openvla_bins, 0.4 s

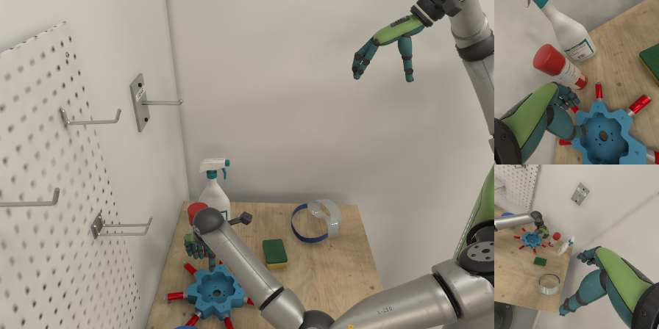R 318 -209 870, 1 83 55, -98 -11 19, 96, tips 15 -12 123, 21 106 124, 4 106 125, -13 107 122, -28 104 102. L -109 269 1044, 3 90 43, 38 39 -84, 46, tips 15 -16 124, 21 -77 126, 4 -78 125, -12 -78 122, -27 -80 109. Camera 888, -1 -83 -55

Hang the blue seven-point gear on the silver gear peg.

128 128 128 128 128 128 255 128 128 128 128 128 128 128 128 128 128 128 128 128 128 128 131 139 139 128 130 129 122 128 128 128 128 128 128 128 128 128 128 128 128 128 128 128
